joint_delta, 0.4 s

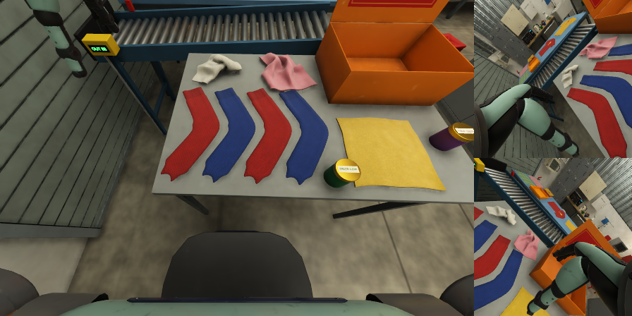R joints 137 93 -79 108 -116 109 -169, 484 -279 387, -1 0 -100, 100 0 -1, 81, tips 13 -10 103, 18 89 104, 3 90 105. L joints 128 86 -65 128 136 -114 111, 425 185 331, -2 0 -100, -100 0 2, 81, tips 13 10 103, 18 -89 104, 3 -90 105. Torso joints 145. Base. Head 0 49. Camera 201 0 451, 44 0 -90, 0 -100 0

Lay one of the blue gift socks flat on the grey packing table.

R582514519501476585461500 L609518493504574451536500 T457 B500500500 E500500
